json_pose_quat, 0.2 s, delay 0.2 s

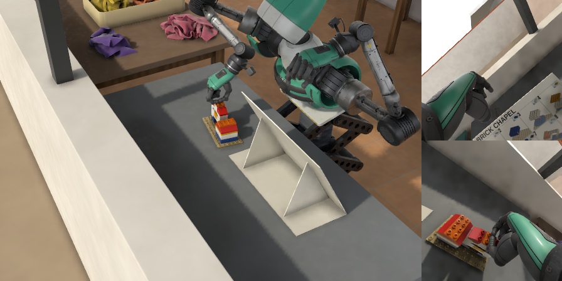R 427 -32 104, 1 2 -100, 99 -10 1, 0, tips 19 40 103, 20 55 104, 6 43 68, -10 40 60, -21 40 55. L 374 352 404, 35 -6 -94, -92 16 -35, 24, tips 15 -20 124, 15 -74 125, 6 -43 74, -10 -40 66, -21 -39 60. Base. Camera 1150 1347 1189, -35 -69 -63, -90 45 0
{"right": {"position": [0.427, -0.032, 0.104], "rotation": [0.002, -0.743, -0.669, -0.011], "gripper": 0.000, "thumb": [0.019, 0.040, 0.103], "index": [0.020, 0.055, 0.104], "middle": [0.006, 0.043, 0.068], "ring": [-0.010, 0.040, 0.060], "little": [-0.021, 0.040, 0.055]}, "left": {"position": [0.374, 0.352, 0.404], "rotation": [0.115, -0.633, 0.753, -0.139], "gripper": 0.024, "thumb": [0.015, -0.020, 0.124], "index": [0.015, -0.074, 0.125], "middle": [0.006, -0.043, 0.074], "ring": [-0.010, -0.040, 0.066], "little": [-0.021, -0.039, 0.060]}, "base": [0.000, 0.000, 0.000]}

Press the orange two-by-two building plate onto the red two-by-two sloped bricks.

{"right": {"position": [0.426, -0.032, 0.105], "rotation": [0.001, -0.742, -0.670, -0.008], "gripper": 0.019, "thumb": [0.016, 0.022, 0.108], "index": [0.016, 0.072, 0.110], "middle": [0.006, 0.043, 0.072], "ring": [-0.009, 0.040, 0.064], "little": [-0.021, 0.039, 0.058]}, "left": {"gripper": 0.023, "thumb": [0.015, -0.019, 0.124], "index": [0.015, -0.073, 0.125], "middle": [0.006, -0.044, 0.075], "little": [-0.021, -0.039, 0.059]}}
